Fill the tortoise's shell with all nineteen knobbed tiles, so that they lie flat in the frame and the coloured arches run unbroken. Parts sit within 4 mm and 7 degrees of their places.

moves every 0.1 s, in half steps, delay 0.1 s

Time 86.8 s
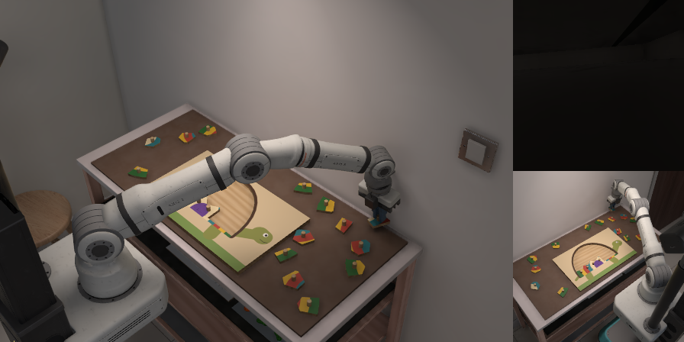C540 R578805566513598512569500428011e486723532

R424466505500494500500
R394484506500492500500
R372494509500490502500
R362498510500488502500
R358500511500490502500
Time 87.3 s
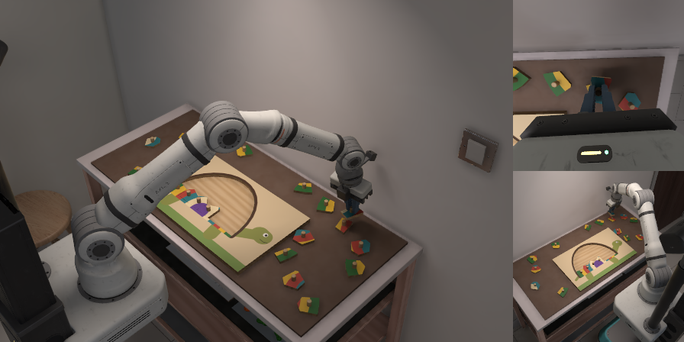C540 R555799567512598513574500433011e474699531

R358500509500490502500
R358500509500488502500
R360500510500488502500
R360500510500490502500
R360500510498490502500
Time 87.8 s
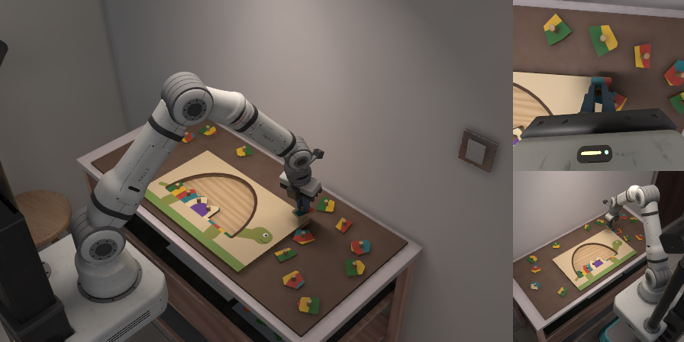C540 R520799570511598514580500440011e455679531

R360500510500488502500
R360500510500488502500
R362500508500490502500
R362498510500490500500
R366498510500490500500
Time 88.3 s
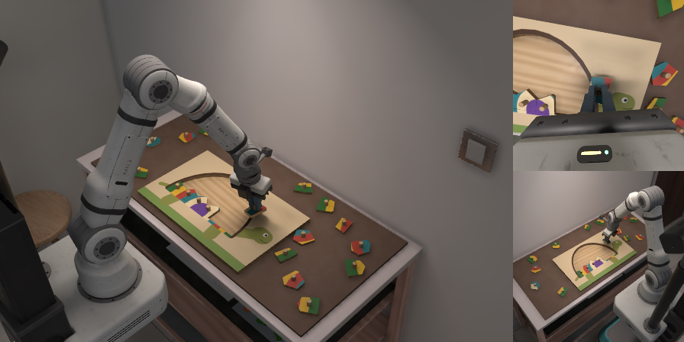C540 R488799572510598515584500446011e436668531

R380500508500490502500
R404502507500492502500
R438504505
R468506504
R488506501500498502500
